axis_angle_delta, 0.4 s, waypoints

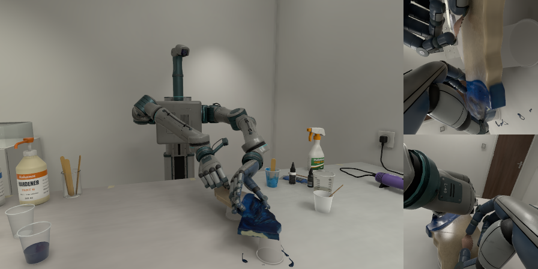R 746 131 79, 36 42 -83, 93 -26 28, 12, tips 16 17 107, 22 53 108, 6 36 87, -9 31 78, -19 32 71. L 846 179 71, 78 20 -59, -26 97 -1, 71, tips 13 -11 126, 21 -105 119, 4 -89 124, -13 -106 119, -28 -102 98. Camera 1411 -28 342, -98 12 -13, 12 99 -1

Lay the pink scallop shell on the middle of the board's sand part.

right position: 0.0 0.2 -0.5; rotation: 0.04 0.86 0.51 4.3; gripper: 0.0; thumb: 0.0 0.2 -0.1; index: -0.1 -0.6 -0.3; middle: 0.0 0.0 -0.1; ring: 0.0 0.0 -0.1; little: 0.0 0.0 0.0
left position: 0.1 0.0 -0.1; rotation: 0.97 0.14 -0.22 0.1; gripper: 5.6; thumb: -0.1 -0.8 0.0; index: 0.0 0.2 0.1; middle: 0.0 0.3 0.0
